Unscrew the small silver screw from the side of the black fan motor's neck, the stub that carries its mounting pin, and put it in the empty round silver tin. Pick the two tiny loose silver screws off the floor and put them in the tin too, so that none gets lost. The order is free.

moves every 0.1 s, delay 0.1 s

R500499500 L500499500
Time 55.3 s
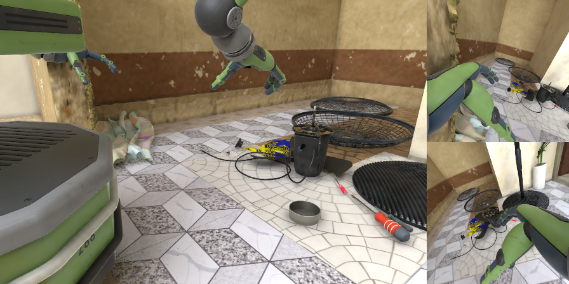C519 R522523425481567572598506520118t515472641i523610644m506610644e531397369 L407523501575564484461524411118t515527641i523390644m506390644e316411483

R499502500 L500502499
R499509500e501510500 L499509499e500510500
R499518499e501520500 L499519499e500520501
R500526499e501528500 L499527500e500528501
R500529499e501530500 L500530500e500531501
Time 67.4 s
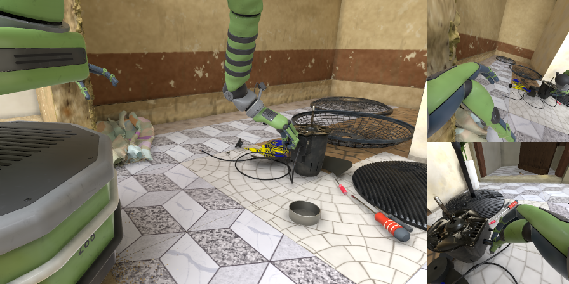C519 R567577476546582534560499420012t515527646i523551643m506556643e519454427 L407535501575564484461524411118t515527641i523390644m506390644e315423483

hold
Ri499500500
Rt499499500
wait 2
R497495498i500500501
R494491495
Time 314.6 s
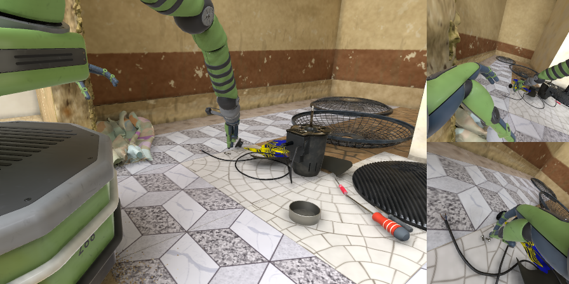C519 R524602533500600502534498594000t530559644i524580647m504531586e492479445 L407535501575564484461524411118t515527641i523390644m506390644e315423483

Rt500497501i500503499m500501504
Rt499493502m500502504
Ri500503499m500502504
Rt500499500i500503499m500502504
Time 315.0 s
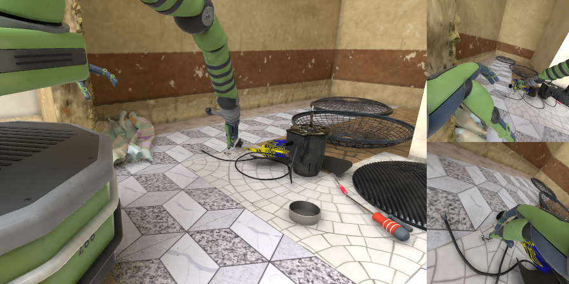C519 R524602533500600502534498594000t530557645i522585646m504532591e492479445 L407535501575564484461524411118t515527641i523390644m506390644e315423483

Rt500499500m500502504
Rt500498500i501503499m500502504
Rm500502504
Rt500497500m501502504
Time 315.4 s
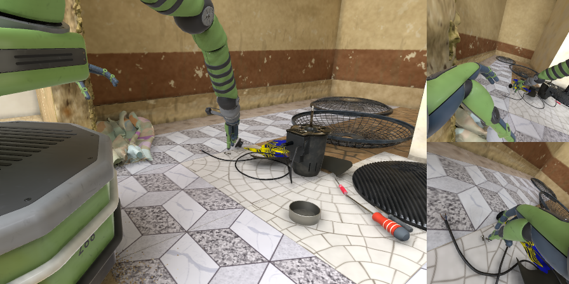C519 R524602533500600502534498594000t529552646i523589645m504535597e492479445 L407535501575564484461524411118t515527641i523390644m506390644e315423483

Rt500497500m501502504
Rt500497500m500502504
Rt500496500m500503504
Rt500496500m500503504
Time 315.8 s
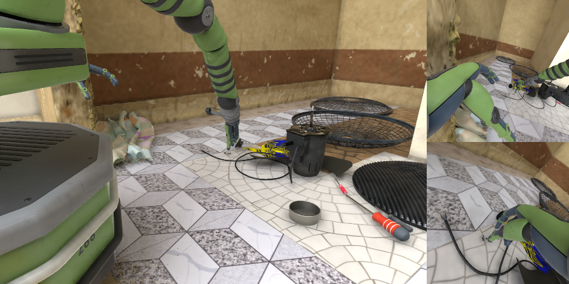C519 R524602533500600502534498594001t529548646i523590644m505537602e492479445 L407535501575564484461524411118t515527641i523390644m506390644e315423483

Rt495497500m500497500
Rt495498500m500503504
Rm500503504
Rt495499500m500503504
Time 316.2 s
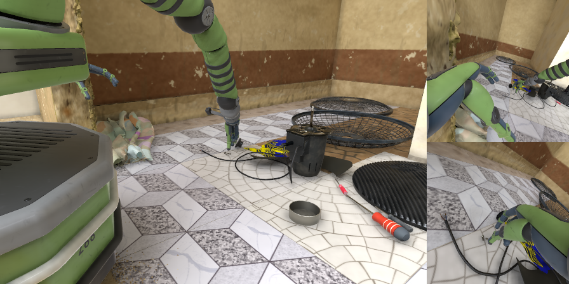C519 R524602533500600502534498594005t525544646i523590644m505538605e492479445 L407535501575564484461524411118t515527641i523390644m506390644e315423483

Rt496500500m500503504
Rm500503504
Rm500503504
Rm500504504
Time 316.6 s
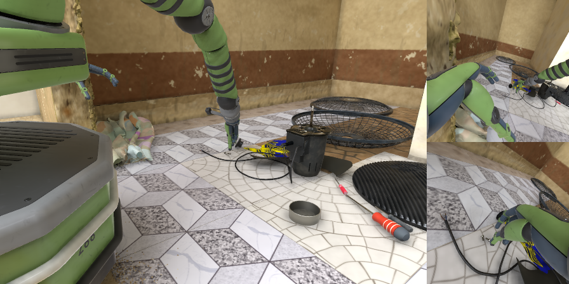C519 R524602533500600502534498594008t520543646i523590644m505543611e492479445 L407535501575564484461524411118t515527641i523390644m506390644e315423483

Rm500504504
Rm500504504
Rm500504504
Rm500504504
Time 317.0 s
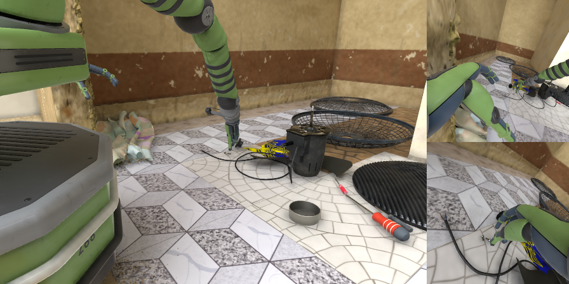C519 R524602533500600502534498594010t520543646i523590644m505548616e492479445 L407535501575564484461524411118t515527641i523390644m506390644e315423483

Rm500504504
Rm500504504
Rm500504503
R499499499m500514508
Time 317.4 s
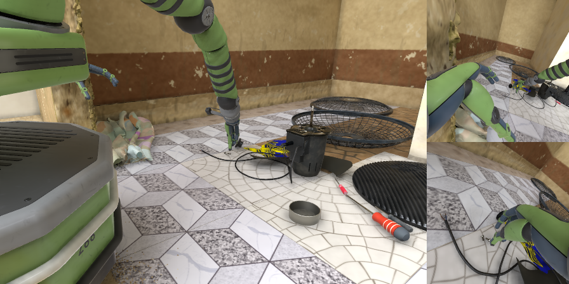C519 R524602533500600502534498594013t520543646i523590644m505552621e492479445 L407535501575564484461524411118t515527641i523390644m506390644e315423483

R499500498502500499500m500514508
R499501495506500498500m500514508
R498502492511499497500m501516506
R497504488515499496500m501516505
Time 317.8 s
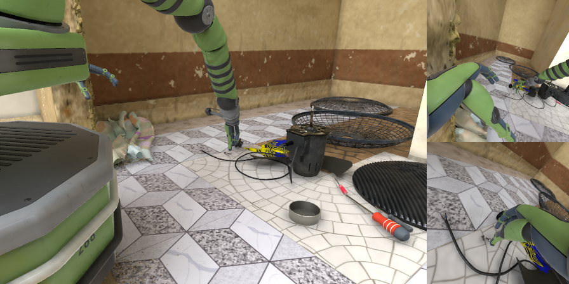C519 R524602533501600504534496594020t520543646i523590644m505567630e493479445 L407535501575564484461524411118t515527641i523390644m506390644e315423483

R496505486518499496500m501517505
R496506485521498495500m500517503
R496506484522498495500m500515503
R495507484522498495500m500512503
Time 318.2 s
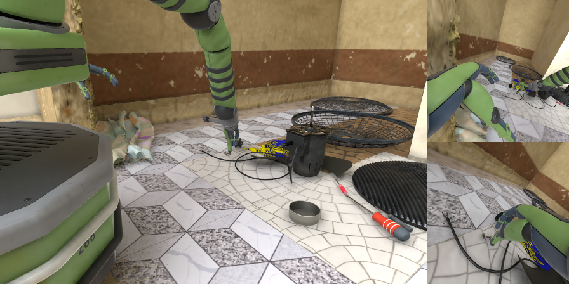C519 R523604530506598520532479592031t520543646i523590644m506588637e498477442 L407535501575564484461524411118t515527641i523390644m506390644e315423483

R495506484521498495500m500508503
R496506486519498495500m500507503
R496505489515499496500m500507503
R497503492511499498500m500507502
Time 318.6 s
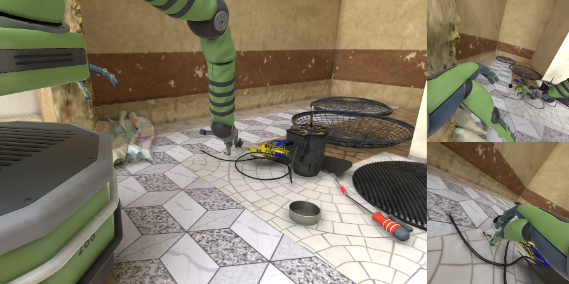C519 R522605527510590542528457586037t520543646i523590644m506602641e502484436 L407535501575564484461524411118t515527641i523390644m506390644e315423483

Rm500506502
hold
hold
hold
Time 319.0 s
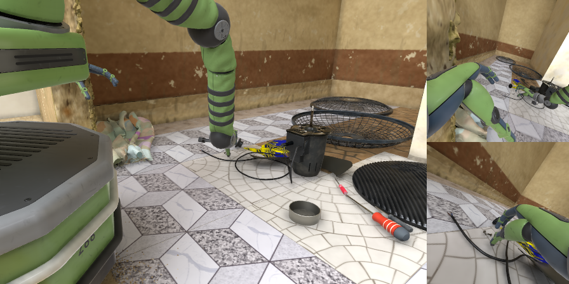C519 R522606525512586550527449582042t520543646i523590644m506610644e502488434 L408535501575564484461524411118t515527641i523390644m506390644e315423483

Rt501505499i500507500m500509500
Rt505532491i499517499m500511500
Rt505536489m500510500
Rt505532488i500513499m500506500
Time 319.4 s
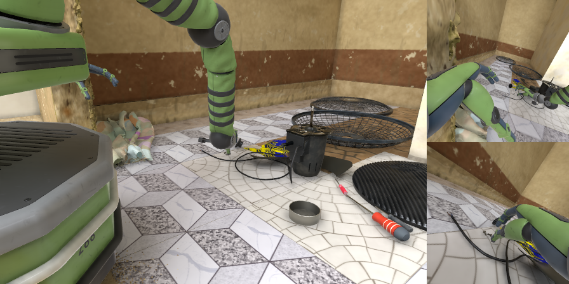C519 R522606525512586550527449582041t522552645i523597644m506618644e502488434 L408535501575564484461524411118t515527641i523390644m506390644e315423483

Rt503518491i501509499
Ri501507500
hold
Ri500502500
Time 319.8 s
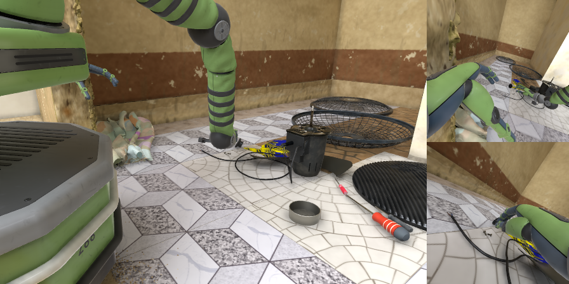C519 R522606525512586550527449582017t527586631i524613643m506623644e502488434 L408535501575564484461524411118t515527641i523390644m506390644e315423483

hold
hold
R500502500t500502499
R500506500
R500513499
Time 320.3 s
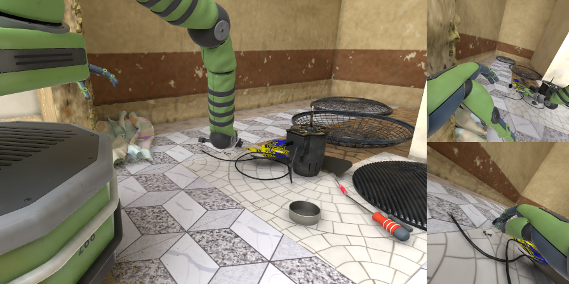C519 R522606525512586550527449582017t527587631i524614643m506623644e502488434 L408535501575564484461524411118t515527641i523390644m506390644e315423483

R499518499
R499519499
R500515499
R500509499
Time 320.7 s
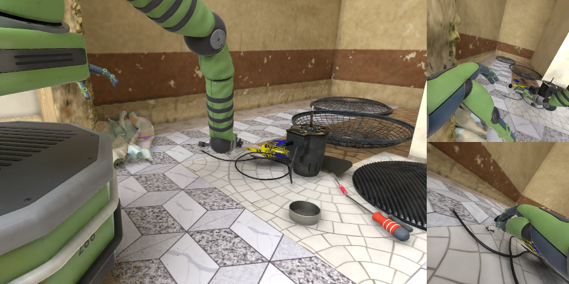C519 R522610525511586550527449582015t527589630i524615643m506623644e499494433 L407535501575564484461524411118t515527641i523390644m506390644e315423483

hold
hold
hold
hold
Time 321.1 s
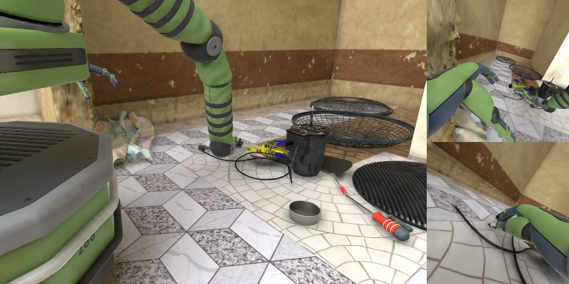C519 R522614525511586550527449582015t527589630i524615643m506623644e498497432 L407535501575564484461524411118t515527641i523390644m506390644e315423483

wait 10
Rt498500501i500496501
hold
hold
Rt499496502
Rt499495503
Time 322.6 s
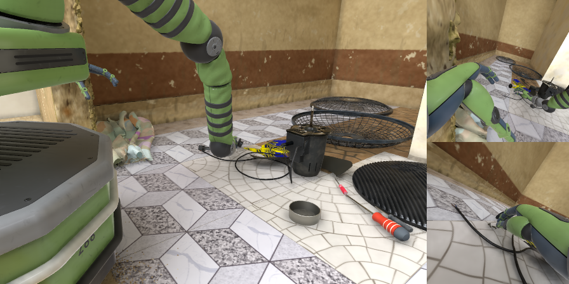C519 R522614525512586550527449582015t525588630i524611644m506623644e498497432 L407535501575564484461524411118t515527641i523390644m506390644e315423483

Rt499494504
hold
Rt501502499
Rt501504497
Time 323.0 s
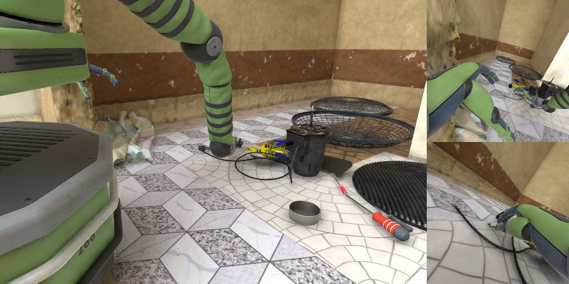C519 R522614525512586550527449582019t524583634i524611644m506623644e498497432 L408535501575564484461524411118t515527641i523390644m506390644e315423483

Rt501505497
hold
Rt500503498
Rt500501499
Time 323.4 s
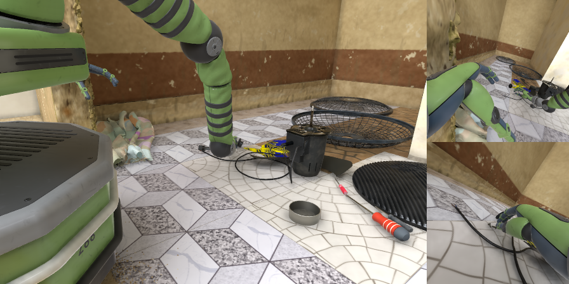C519 R522614525512586550527449582015t525587631i524611644m506623644e498497432 L408535501575564484461524411118t515527641i523390644m506390644e315423483

hold
R500499500t501500500
R500500500t501501500
hold
R500501500
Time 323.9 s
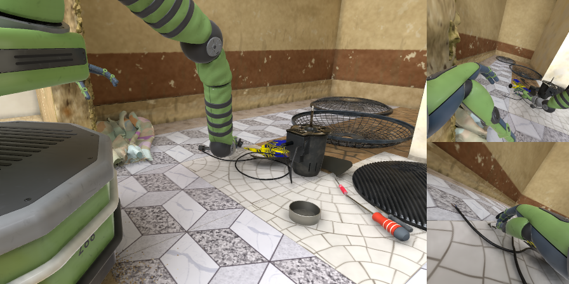C519 R522614525512586550527449582014t526588630i524611644m506623644e498497432 L407535501575564484461524411118t515527641i523390644m506390644e315423483

R500502500t499499501
R500502500
hold
R500500500
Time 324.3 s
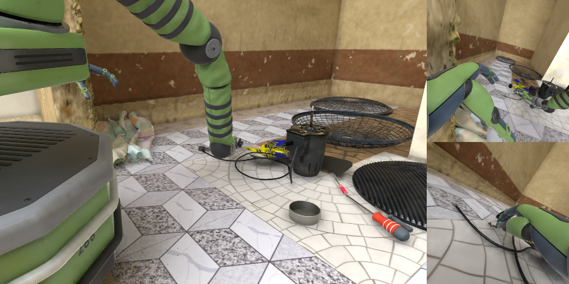C519 R522614525512586550527449582014t526588630i524611644m506623644e497498432 L407535501575564484461524411118t515527641i523390644m506390644e315423483

hold
hold
hold
Rt502500500
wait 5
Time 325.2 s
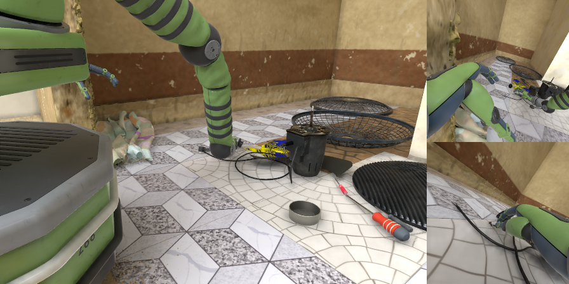C519 R522615525512586550527449582015t527588631i524611644m506623644e497498431 L407535501575564484461524411118t515527641i523390644m506390644e315423483

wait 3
R503499500502495504500
R505499500503490508500
R505500500502490508500
R503501500
R500502500
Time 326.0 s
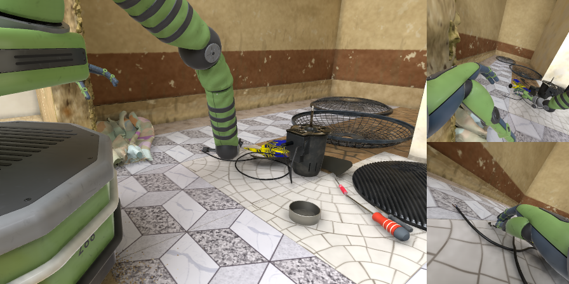C519 R522615526503585552524448582015t527588631i524611644m506623644e497501429 L408535501575564484461524411118t515527641i523390644m506390644e315423483

R500502500
R500503500
R500503500
hold
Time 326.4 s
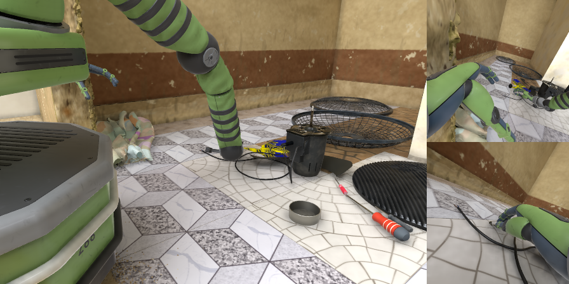C519 R522616526500585552523449583015t527588631i524611644m506623644e495503429 L407535501575564484461524411118t515527641i523390644m506390644e315423483

hold
hold
R500499500
hold
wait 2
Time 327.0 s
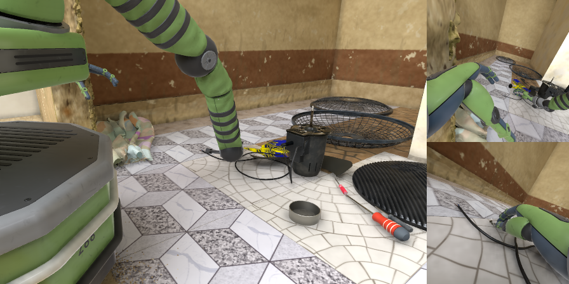C519 R522617526500585552523449583015t527588631i524611644m506623644e494505428 L408535501575564484461524411118t515527641i523390644m506390644e315423483

R500499500
R501499500
hold
hold
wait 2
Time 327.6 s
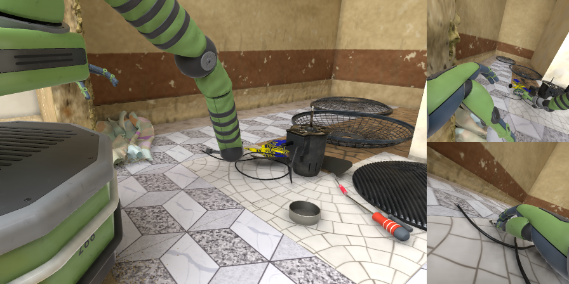C519 R523617526500585552523449583015t527588631i524611644m506623644e494505428 L407535501575564484461524411118t515527641i523390644m506390644e315423483

Ri500497500
Ri500495501
Ri500495501
Ri500495501
Ri500497500
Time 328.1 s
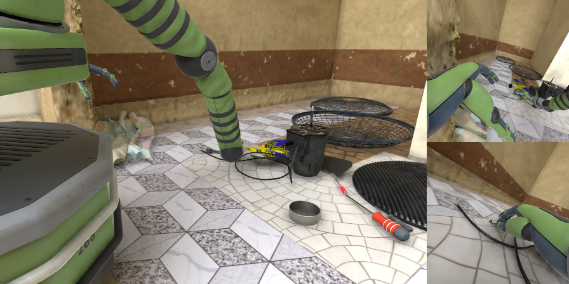C519 R523617526500585552523449583012t527588631i523606645m506623644e494505428 L407535501575564484461524411118t515527641i523390644m506390644e315423483

hold
Ri500497500
Rt499499501i500497500
Rt499497502i500497500
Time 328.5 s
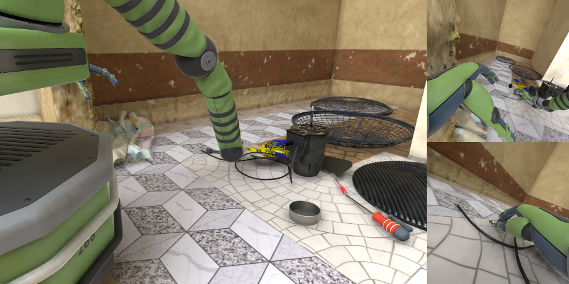C519 R523617526500585552523449583011t527587631i523604644m506623644e494505428 L407535501575564484461524411118t515527641i523390644m506390644e315423483

Rt498496502
Rt499496502
Rt499498501
Rt501505497
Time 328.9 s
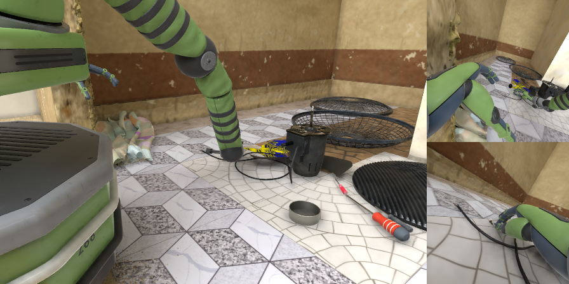C519 R523617526500585553523449583013t526585632i523603644m506623644e494505428 L407535501575564484461524411118t515527641i523390644m506390644e315423483

Rt502508494
Ri500498500
Rt502508495
Rt502508494i499497500
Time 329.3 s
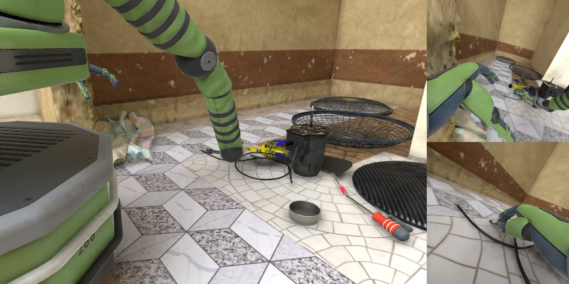C519 R523617526500585552523449583008t527591628i524604644m506623644e494505428 L408535501575564484461524411118t515527641i523390644m506390644e315423483

Ri499496500
Rt500496503i499495501
Rt499498502i499494501
Ri499493501
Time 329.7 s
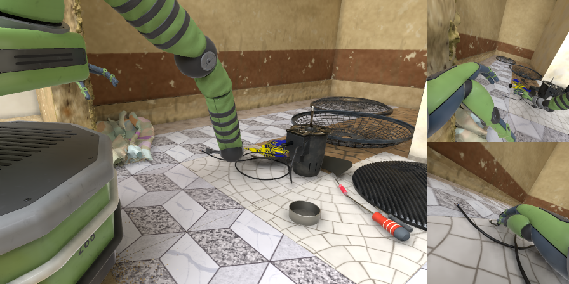C519 R523617526500585553523449583004t529594626i523602644m506623644e494505428 L407535501575564484461524411118t515527641i523390644m506390644e315423483

Rt498497502i500495500
Rt499496503i500497500
Ri501498500
Rt500497502i501499499
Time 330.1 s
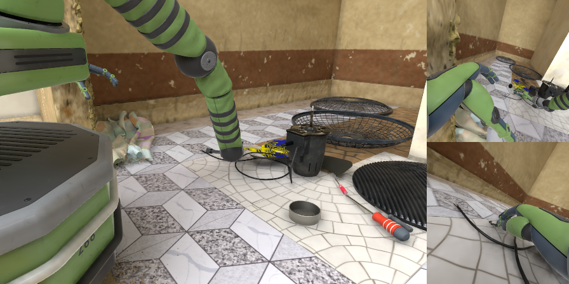C519 R523617526500585553523449583004t527593627i523600644m506623644e494505428 L407535501575564484461524411118t515527641i523390644m506390644e315423483

Rt500496503i501500500
Ri500501500
hold
hold
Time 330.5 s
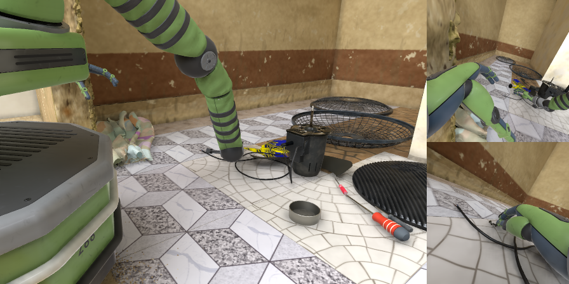C519 R523617526500585553523449583004t528593627i523601644m506623644e494505428 L408535501575564484461524411118t515527641i523390644m506390644e315423483

hold
R499499499t499493505
R499497499t498489507
R499494499499501500500t497488507
R498492499498503500500t497488507
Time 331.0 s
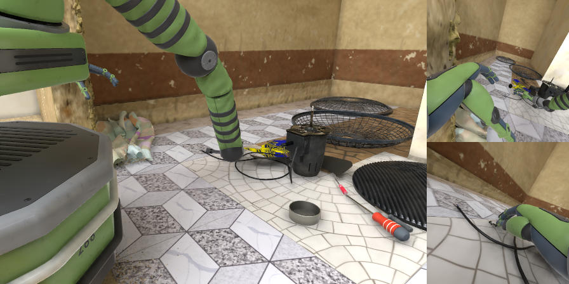C519 R523616526500585553523448583006t528591628i523601644m506623644e495505428 L407535501575564484461524411118t515527641i523390644m506390644e315423483

R495490499495508500500t497490506
R492489497493512500500t499500499
R489488497491516499500t502511492
R487487496489518499500t504519485
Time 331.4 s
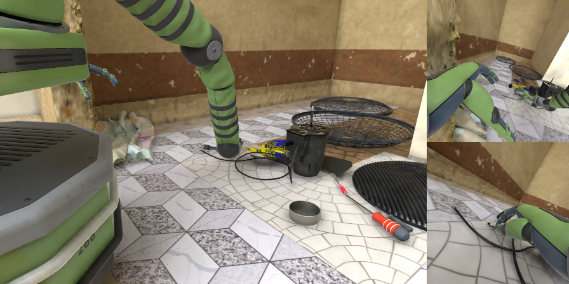C519 R522614525503586550528451582014t525584632i523601644m506623644e498498431 L407535501575564484461524411118t515527641i523390644m506390644e315423483

R487487496489519499500t503510494
R488488495489518499500t501500501
R490491496491515499500t499495504
R493493497493511499500t499496503
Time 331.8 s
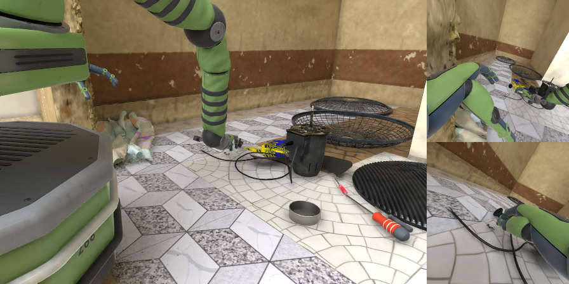C519 R519611523512591539544459580002t528596625i523603644m506623644e499487436 L408535501575564484461524411118t515527641i523390644m506390644e315423483

R496496498495507499500
hold
hold
hold
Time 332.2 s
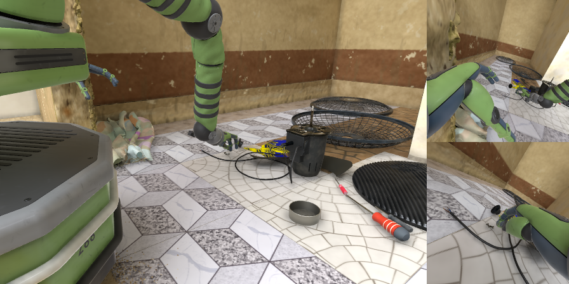C519 R517610522516593533551464578006t527592628i523601644m506623644e497483440 L408535501575564484461524411118t515527641i523390644m506390644e315423483

R500498500
hold
Rt500495503i500509499
Ri500512498
Ri500511499
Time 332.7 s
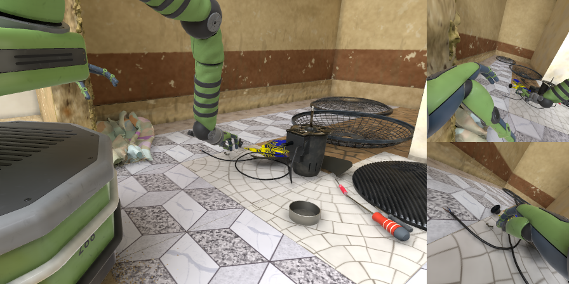C519 R517609522517593532551464578010t527590629i523606643m506623644e497482440 L407535501575564484461524411118t515527641i523390644m506390644e315423483

Rt500499501i500507499
Ri500504500
hold
hold
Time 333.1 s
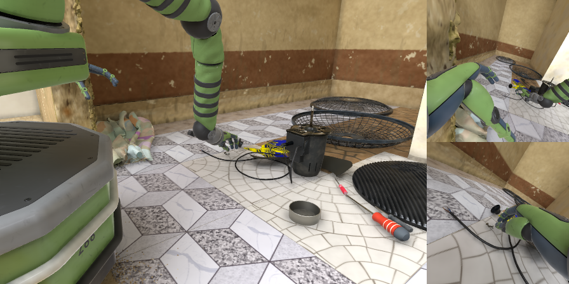C519 R517609522517593532551464578018t527587631i523616642m506623644e497482440 L407535501575564484461524411118t515527641i523390644m506390644e315423483

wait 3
R499500501500501500500
R499502502500503500500
R497504504500505500500
R496506505501506500500
R496506505501506500500
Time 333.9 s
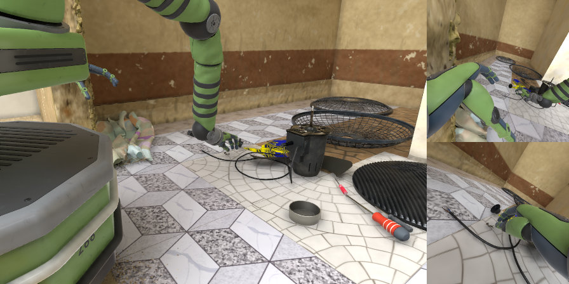C519 R517610523518593531553464577018t527587631i523616642m506623644e496483441 L407535501575564484461524411118t515527641i523390644m506390644e315423483

R497505504500505500500
R499505504
R499506502500502500500
R500506502
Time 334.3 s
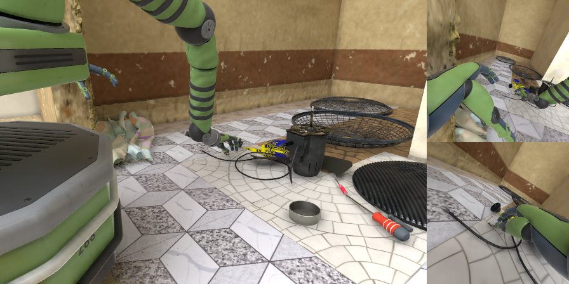C519 R516612524519593531557464574018t527587631i523616642m506623644e493486441 L407535501575564484461524411118t515527641i523390644m506390644e315423483

R502504502500500500500
R505502501500495500500
R508500501500488500500
R511499500501482500500
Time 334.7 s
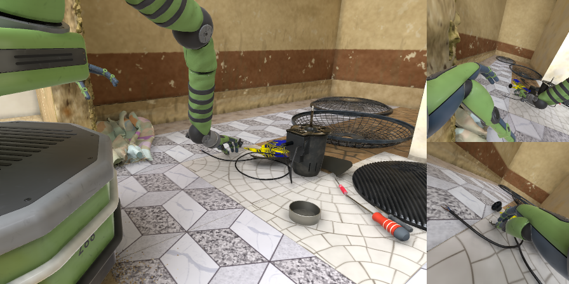C519 R516614525519593530558464573018t527587631i523616642m506623644e492489441 L407535501575564484461524411118t515527641i523390644m506390644e315423483

R513499501501477500500
R514499501500475500500
R515499501500474500500t500502499
R514499501499474499500t499500500
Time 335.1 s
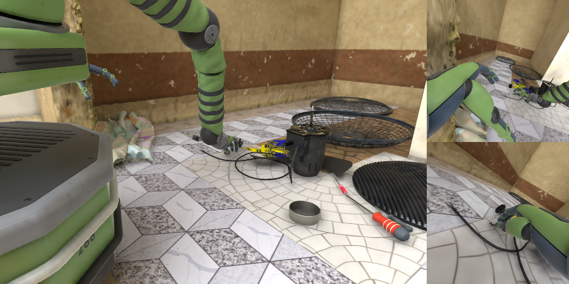C519 R520614526512593534541464584017t527588631i523616642m506623644e496490437 L407535501575564484461524411118t515527641i523390644m506390644e315423483

R514500501499475498500
R514499501499475494500t500498501
R513499502499477492500t500499501
R509498503499483493500
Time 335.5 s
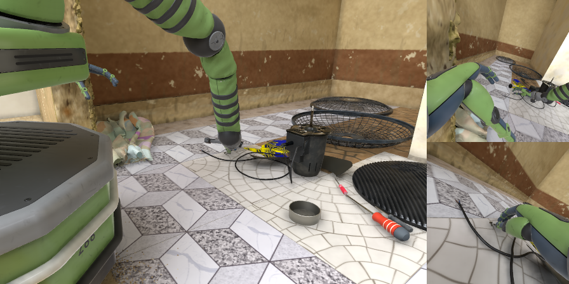C519 R523614527505593536516464592017t527588630i523616642m506623644e499494432 L407535501575564484461524411118t515527641i523390644m506390644e315423483

R504499504
R501498506
R499498505500498499500
R498498505
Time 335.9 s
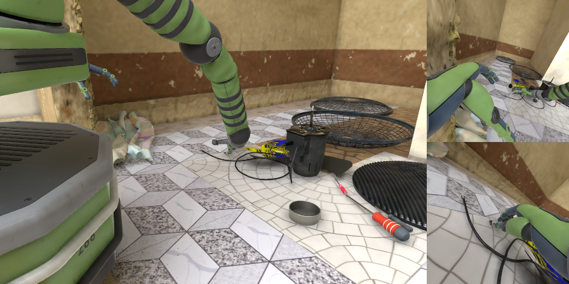C519 R526614527505593536501464593018t527587631i523616642m506623644e497498432 L408535501575564484461524411118t515527641i523390644m506390644e315423483

R498498504
hold
R499497500
R500495499
